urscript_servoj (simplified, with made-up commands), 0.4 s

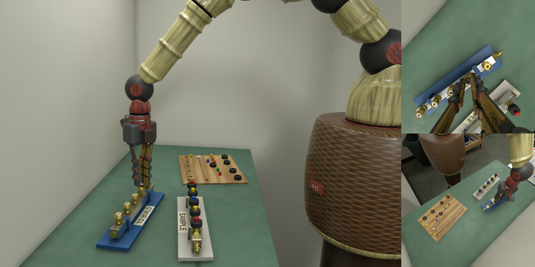R joints 18 46 27 69 0 38 -140, 677 -210 942, 0 0 -100, -85 -52 0, 13. Torso joints 410. Base. Camera 771 769 1333, -27 -93 -24, -96 27 3
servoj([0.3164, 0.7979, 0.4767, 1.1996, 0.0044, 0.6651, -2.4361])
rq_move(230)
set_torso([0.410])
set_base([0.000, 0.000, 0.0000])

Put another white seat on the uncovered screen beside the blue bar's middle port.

servoj([0.3160, 0.8025, 0.4783, 1.1979, 0.0043, 0.6605, -2.4356])
rq_move(236)
set_base([0.000, 0.000, -0.0001])
